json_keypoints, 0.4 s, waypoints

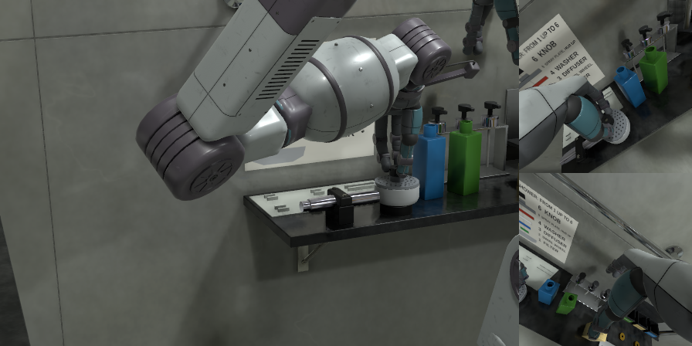R 528 -278 272, 0 0 -100, 100 0 0, 119, tips 21 -14 152, 30 130 154, 6 130 155. L 486 -45 92, 0 -1 -100, -99 12 0, 20, tips 22 -37 154, 34 -78 155, 9 -77 155. Camera -813 755 532, 89 -36 -29, -38 -92 -2
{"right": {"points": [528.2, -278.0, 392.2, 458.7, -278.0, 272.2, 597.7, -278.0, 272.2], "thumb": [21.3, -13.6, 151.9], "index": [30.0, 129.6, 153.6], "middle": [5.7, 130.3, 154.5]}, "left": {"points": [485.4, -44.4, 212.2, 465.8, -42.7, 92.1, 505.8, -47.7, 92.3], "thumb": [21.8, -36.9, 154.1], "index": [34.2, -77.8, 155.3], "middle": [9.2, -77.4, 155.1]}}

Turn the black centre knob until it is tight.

{"right": {"points": [528.0, -278.6, 391.8, 458.5, -278.5, 271.9, 597.5, -278.6, 271.8]}, "left": {"points": [485.4, -45.2, 210.9, 475.1, -43.4, 90.9, 496.3, -47.8, 91.0], "thumb": [25.5, -73.4, 138.5], "index": [31.1, -58.9, 148.2], "middle": [8.2, -61.0, 146.9]}}
